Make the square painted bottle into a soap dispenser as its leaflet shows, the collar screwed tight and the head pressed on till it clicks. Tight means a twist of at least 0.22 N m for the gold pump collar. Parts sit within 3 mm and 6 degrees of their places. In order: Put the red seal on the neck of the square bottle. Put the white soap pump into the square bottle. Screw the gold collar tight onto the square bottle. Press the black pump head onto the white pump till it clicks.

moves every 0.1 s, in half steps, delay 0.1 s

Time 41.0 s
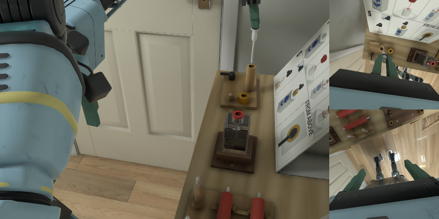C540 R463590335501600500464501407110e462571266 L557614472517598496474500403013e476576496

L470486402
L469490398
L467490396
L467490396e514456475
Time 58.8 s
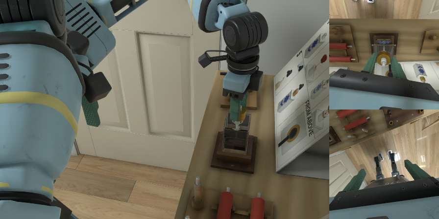C540 R463590335501600500464501407110e462571266 L538642411500600500535500594041e498568475

L500498500500402500500e500496498
L500500500500396500500
L500502500500394502500
L500500500498392502500
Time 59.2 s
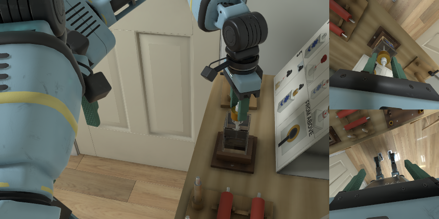C540 R463590335501600500464501407110e462571266 L538642411500600500470500596041e498568475

L500500500498392500500
L500500500500392500500
L500500500500394502500e500494496
L500498498500392500500
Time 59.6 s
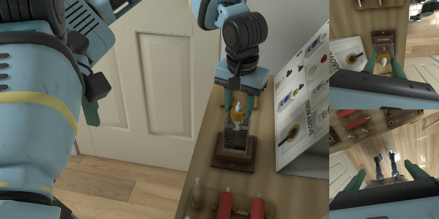C540 R463590335501600500464501407110e462571266 L538642411500600500411500545041e498565474

L500500500500394500500
L500500500500394500500
L500500500500392502500
L500500500498392500500e500492494
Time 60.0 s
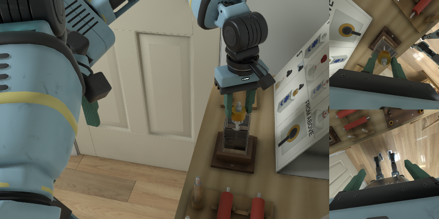C540 R463590335501600500464501407110e462571266 L538642411500600500405500467041e498563473

L500500500498394500500
L500500500498394500500
L500500500500392502500
L500500500500392502500
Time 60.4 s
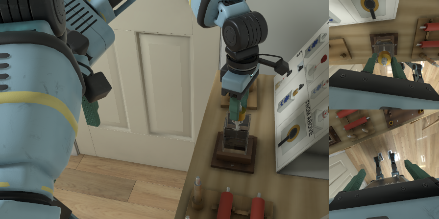C540 R463590335501600500464501407110e462571266 L538642411500600500458500409041e498560472

L500500500500394500500
L500500500498394500500e499488492
L500500500498392500500
L500500500500392500500
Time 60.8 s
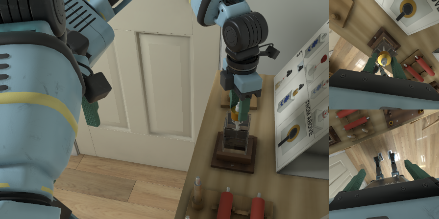C540 R463590335501600500464501407110e462571266 L538642411500600500535500406041e497557469

L498500498500392502500
L500500500498394502500
L500500500498396500500
L500500500500408500500
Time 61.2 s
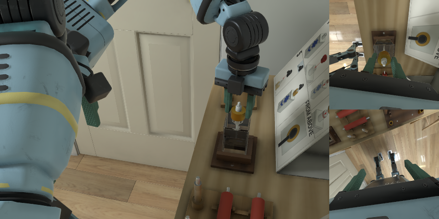C540 R463590335501600500464501407110e462571266 L538642411500600500592500460041e497553467

L500500500500426500500
L500500500500458500500
hold
L500500500500498500500
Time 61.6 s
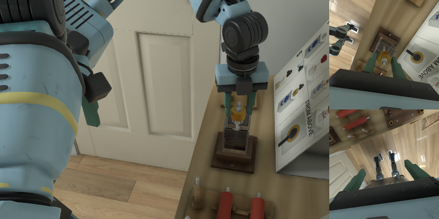C540 R463590335501600500464501407110e462571266 L538642411500600500600500503041e496549464

L500500500500500500488
hold
hold
L500500500
L500500500500506500494
